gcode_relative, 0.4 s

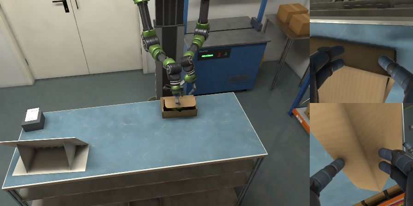R 587 -8 956, -17 26 -95, -94 24 23, 52, tips 0 -35 146, 12 34 147, -12 34 147. L 432 61 873, 28 -32 -91, 14 95 -29, 52, tips 0 35 145, 12 -34 146, -12 -34 146. Base. Camera 1755 -231 2055, -72 4 -69, 8 100 -3

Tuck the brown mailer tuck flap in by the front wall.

T1 G91 G1 X0.0 Y0.0 Z0.0 A0.0 B0.0 C0.0 S52.4
T2 G91 G1 X2.0 Y-0.2 Z-9.7
